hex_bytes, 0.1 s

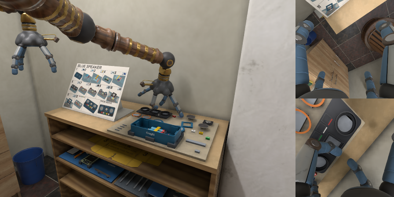R 66 334 930, -10 96 25, 60 -14 79, 26, tips 0 -23 163, 146 0 158, 0 23 163, -147 1 156. L -568 111 873, 0 100 0, 95 0 -30, 195, tips 0 110 179, 110 0 179, 0 -110 179, -110 0 179. Camera 373, 0 29 96, 100 -1 0

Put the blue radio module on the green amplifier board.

7EE7A87F2800800801DDD800800800800800800800800800800800800801802800800800801000800800800800800800800800800800800800
